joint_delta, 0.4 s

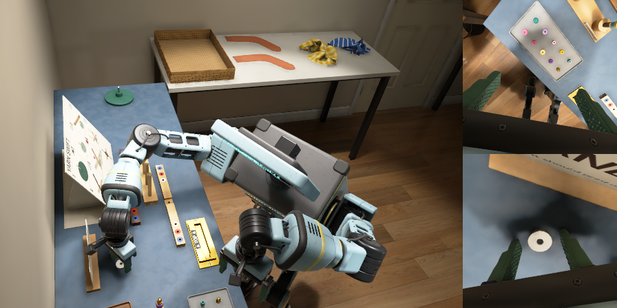R joints -28 143 60 81 113 -79 41, 616 -268 13, -1 0 -100, -7 -100 0, 56. L joints 164 19 -95 67 120 -110 51, 556 131 265, 0 0 -100, 0 -100 0, 110. Torso joints 227. Base. Camera 1061 353 1147, -64 -40 -65, -60 79 12

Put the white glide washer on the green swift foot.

R501500500500501500504458 B500500500
